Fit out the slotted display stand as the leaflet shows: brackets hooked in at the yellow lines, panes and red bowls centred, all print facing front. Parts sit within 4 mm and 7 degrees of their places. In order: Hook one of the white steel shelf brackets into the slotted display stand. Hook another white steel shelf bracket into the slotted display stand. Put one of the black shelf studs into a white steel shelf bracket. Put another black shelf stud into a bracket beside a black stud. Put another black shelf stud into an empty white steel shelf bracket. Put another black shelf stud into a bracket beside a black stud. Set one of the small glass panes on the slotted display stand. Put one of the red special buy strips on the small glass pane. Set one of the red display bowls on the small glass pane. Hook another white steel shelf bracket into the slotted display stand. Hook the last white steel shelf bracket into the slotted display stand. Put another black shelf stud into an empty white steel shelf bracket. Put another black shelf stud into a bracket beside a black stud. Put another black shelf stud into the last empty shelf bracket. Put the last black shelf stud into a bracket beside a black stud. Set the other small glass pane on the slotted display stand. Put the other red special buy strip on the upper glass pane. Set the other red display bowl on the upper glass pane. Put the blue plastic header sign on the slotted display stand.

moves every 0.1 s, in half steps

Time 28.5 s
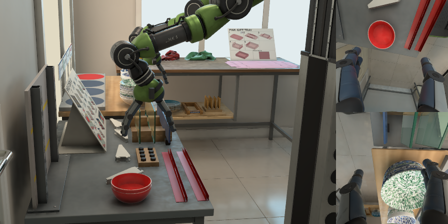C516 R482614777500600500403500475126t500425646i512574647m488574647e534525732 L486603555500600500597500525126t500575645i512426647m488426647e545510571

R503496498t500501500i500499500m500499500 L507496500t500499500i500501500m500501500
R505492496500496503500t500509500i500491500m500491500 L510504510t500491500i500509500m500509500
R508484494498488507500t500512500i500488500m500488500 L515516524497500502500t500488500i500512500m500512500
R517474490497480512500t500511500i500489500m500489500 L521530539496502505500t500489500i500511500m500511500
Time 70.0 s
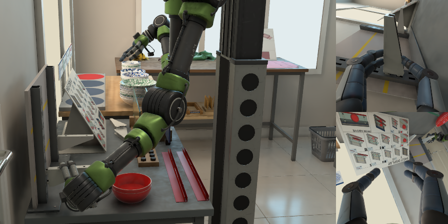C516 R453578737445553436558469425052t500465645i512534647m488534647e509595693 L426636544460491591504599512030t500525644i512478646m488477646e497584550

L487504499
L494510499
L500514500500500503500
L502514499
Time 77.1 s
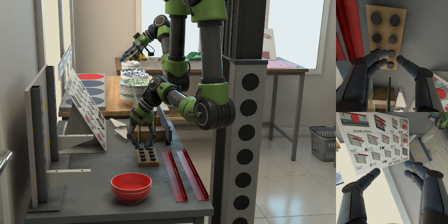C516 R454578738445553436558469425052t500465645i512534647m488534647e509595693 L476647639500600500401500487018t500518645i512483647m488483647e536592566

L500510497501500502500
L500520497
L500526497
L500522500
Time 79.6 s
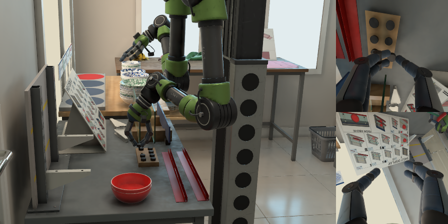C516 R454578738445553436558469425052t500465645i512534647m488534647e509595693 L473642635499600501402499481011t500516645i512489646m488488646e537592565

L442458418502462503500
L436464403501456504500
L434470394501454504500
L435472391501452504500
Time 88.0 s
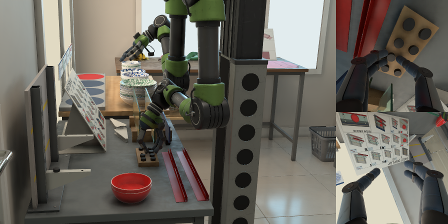C516 R454578738445553436558469425052t500465645i512534647m488534647e509595692 L485651640500600500411500454016t500517646i512484647m488484647e532593567

Lt500495500i500505500m500505500
Lt500499500i500505500m500506500
Lt500497499i500502499m500502499
Lt500494497i500504498m500504498
Li500503498m500503498
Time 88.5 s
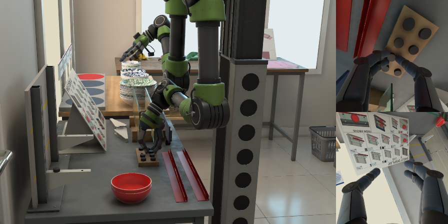C516 R454578738445553436558469425052t500465645i512534647m488534647e509595692 L485651640500600500411500454011t500516646i512487647m488487647e532593567

Lt500493498i500504499m500504499
Lm500504499
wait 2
L502490499
L502478499
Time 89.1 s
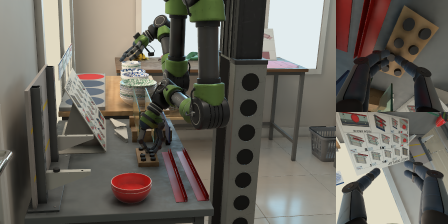C516 R454578738445553436558469425052t500465645i512534647m488534647e509595693 L485651640500600500411500454010t500514645i512487647m488487647e532593567

L499462496
L493452488500498500500
L477448469500494500500
L465448449499492498500
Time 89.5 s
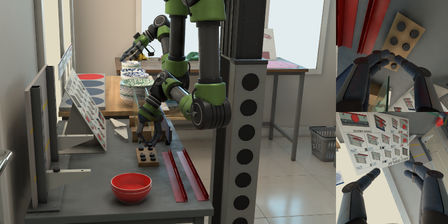C516 R454578738445553436558469425052t500465645i512534647m488534647e509595693 L483643637500600500412500452010t500514645i512487647m488487647e533593567

L451454424499488498500
L443460406499486498500
L439466394497484500500
L439470391498484501500
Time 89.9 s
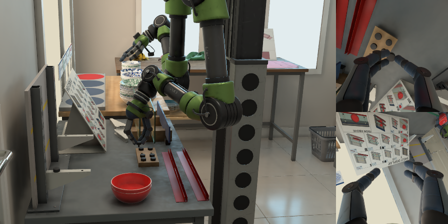C516 R453578738445553436558469425052t500465645i512534647m488534647e509595693 L473636620502600500417502445010t500514645i512487647m488487647e540592565

L441472390498484501500
L441472390498484501500
L441470390497484502500
L441472390497484502500
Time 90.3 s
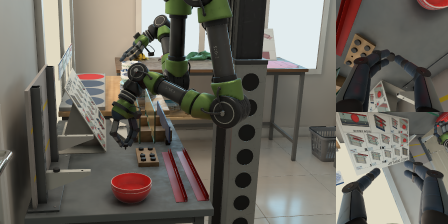C516 R454578738445553436558469425052t500465645i512534647m488534647e509595693 L462631601502600500422502437010t500514645i512487647m488487647e548591569

L441472387497484502500
L443472386498484501500
L443472386497486502500
L442470388497486502500
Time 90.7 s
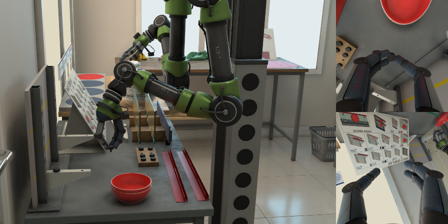C516 R454578738445553436558469425052t500465645i512534647m488534647e509595693 L452626581502600500429501430010t500514645i512487647m488487647e547592579

L444472387497486502500
L445472384498486501500
L446476383500486503500
L447478388500486503500
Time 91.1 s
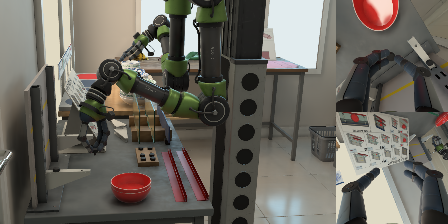C516 R453578738445553436558469425052t500465645i512534647m488534647e509595693 L443621561501600500435501424010t500514645i512487647m488487647e536594584

L455490402500488503500
L463502420498490501500
L478518447
L490526473
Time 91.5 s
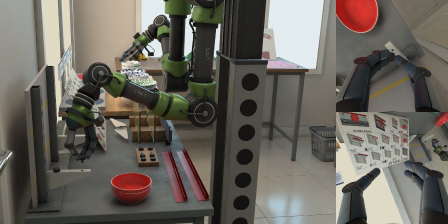C516 R453578737445553436558469425052t500465645i512534647m488534647e509595693 L437622548501600500439501421010t500514645i512487647m488487647e526595583

L498520491t500495498i500505498m500505498
L502510499
hold
hold
hold
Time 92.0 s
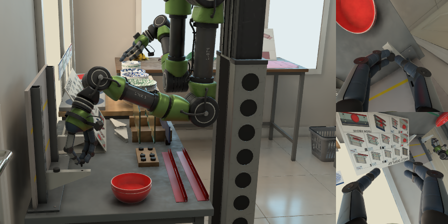C516 R453578738445553436558469425052t500465645i512534647m488534647e509595693 L436624548500600500439500421010t500515645i512487647m488487647e526595583

L502508499
L503518500501500502500
L503522500
L503520500
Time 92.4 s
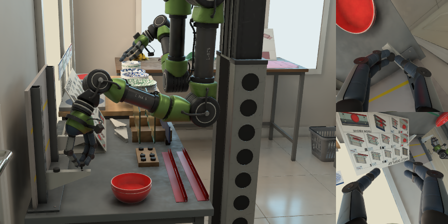C516 R453578737445553436558469425052t500465645i512534647m488534647e509595693 L436627548500600500439500421010t500515645i512487647m488487647e527595584

L502518499
L502516499
L503510500
L503504500
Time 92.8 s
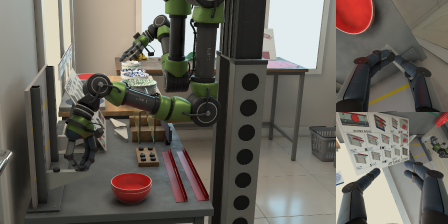C516 R453578737445553436558469425052t500465645i512534647m488534647e509595693 L436630548500600500439500421010t500515645i512488647m488487647e528595584

hold
hold
Lt500496499i500503499m500503499
Lt500499500i500501500m500501500
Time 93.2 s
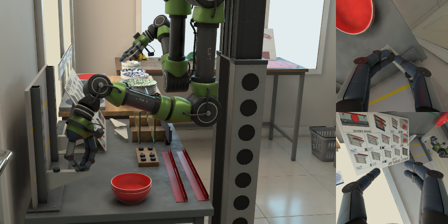C516 R453578737445553436558469425052t500465645i512534647m488534647e509595693 L436630548500600500439500421010t500515645i512487647m488487647e528595584

Lt500501500i500499500m500499500
Lt500502500i500498500m500498500
Lt500503500i500496500m500497500
Lm500497500
